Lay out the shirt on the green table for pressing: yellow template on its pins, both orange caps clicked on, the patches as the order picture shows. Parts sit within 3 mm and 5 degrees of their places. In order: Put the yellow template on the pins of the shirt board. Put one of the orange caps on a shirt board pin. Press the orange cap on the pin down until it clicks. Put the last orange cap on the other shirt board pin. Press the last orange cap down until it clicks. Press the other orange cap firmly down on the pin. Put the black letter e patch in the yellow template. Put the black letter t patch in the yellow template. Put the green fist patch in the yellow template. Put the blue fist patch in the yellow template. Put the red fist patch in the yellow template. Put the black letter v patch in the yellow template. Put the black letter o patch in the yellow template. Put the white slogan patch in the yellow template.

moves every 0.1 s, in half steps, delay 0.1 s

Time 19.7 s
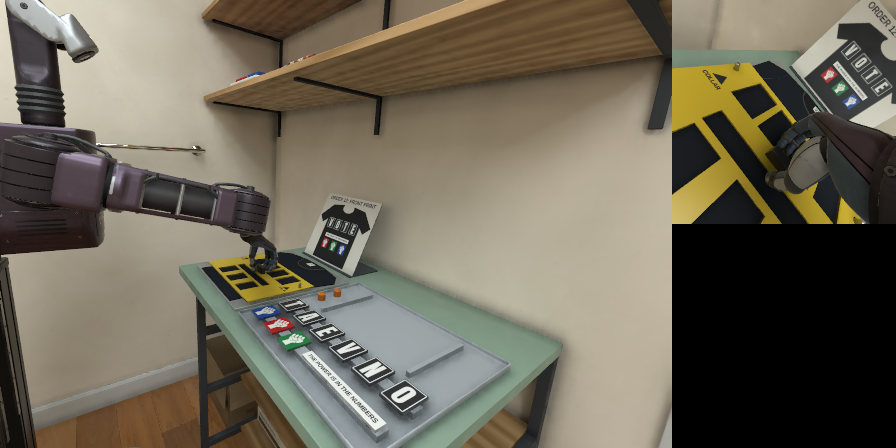C512 R445588489495600495563508578033t512516604i517561605m504562605r489562602l477564592e456530410

R497492501
R497480501
R498464499
R498452499e508466498
R500448500
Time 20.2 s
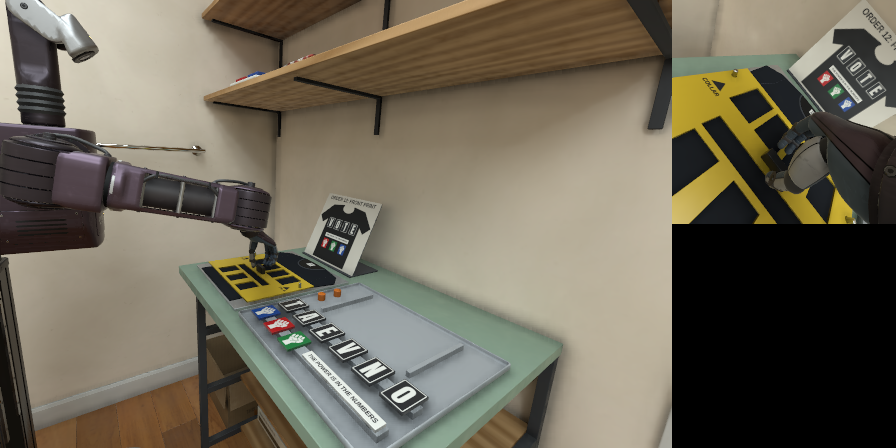C512 R445582489495600495563507578033t512516604i517561605m504562605r489562602l477564592e457526410

R497464501
R497484501
hold
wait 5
R499502502
hold
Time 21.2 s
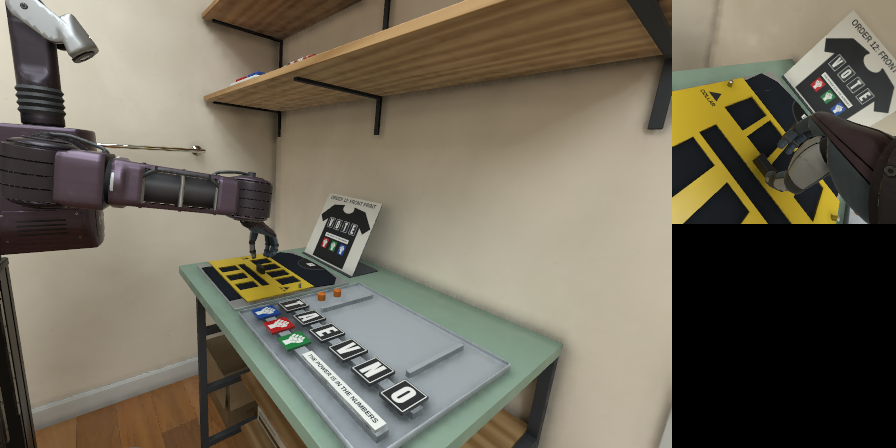C512 R445577489495600495563508578033t512516604i517561605m504562605r489562602l477564592e457523410

hold
R498498499
hold
Ri501502500
Rt500494501i501508502m500504501r500495498l501499499
Rt500484501i502518501m500513501r501482489l503487496
Rt500477500i502521500m501522501r502473472l505474485
